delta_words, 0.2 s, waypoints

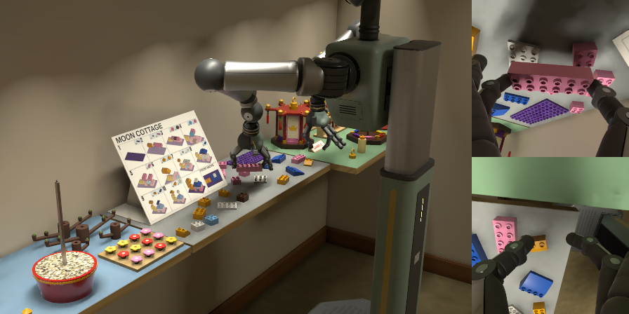R 332 750 2376, 5 100 -2, 91 -5 -40, 37, tips 0 -29 145, 23 102 130, 0 27 146, -23 102 130. L 51 749 2144, -3 94 33, -99 1 -10, 88, tips 0 54 145, 23 -78 145, 0 -52 147, -23 -78 145. Base. Camera 1603, 0 32 95, 100 0 0

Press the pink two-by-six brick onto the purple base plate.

R away 1 tipaway 0 close 1t500500500i500501499m500500500r500501499 L right 3 down 5 away 111 ccw 15 close 14t500461493m500556485 B501500500
